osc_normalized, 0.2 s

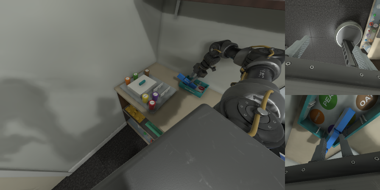R 396 -748 105, 24 5 -97, -87 44 -20, 32. L 305 391 368, 0 0 -100, 0 -100 0, 110. Base. Head -34 50. Camera 114 -44 633, 53 -36 -77, -56 -83 0

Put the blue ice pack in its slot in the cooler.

[0.012, 0.010, 0.003, 0.059, -0.011, -0.209, 0.41, 0.000, 0.000, 0.000, 0.000, 0.000, 0.000, -1.00, 0.000, 0.000, 0.000, 0.000, 0.000]
